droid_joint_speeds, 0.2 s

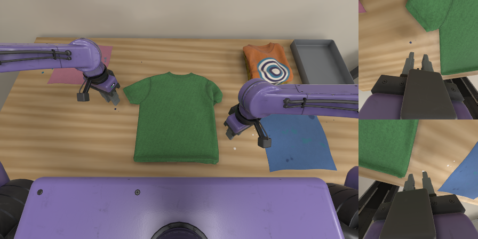R joints 107 63 58 142 -69 -89 73, 305 -187 102, -6 0 -100, 49 -87 -3, 24. L joints 126 50 36 114 -54 -72 43, 438 252 99, -7 -1 -100, -43 -90 4, 24. Torso joints 742. Base. Head 0 66. Camera 110 0 654, 41 0 -91, 0 -100 0

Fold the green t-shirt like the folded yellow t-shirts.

[0.05, 0.00, -0.05, 0.01, -0.10, 0.04, 0.60, 0.75, -0.21, -0.35, 0.08, -0.50, 0.12, 0.18, 0.38, 0.75, -0.002, 0.000, 0.000, 0.00, 0.00, 0.00]
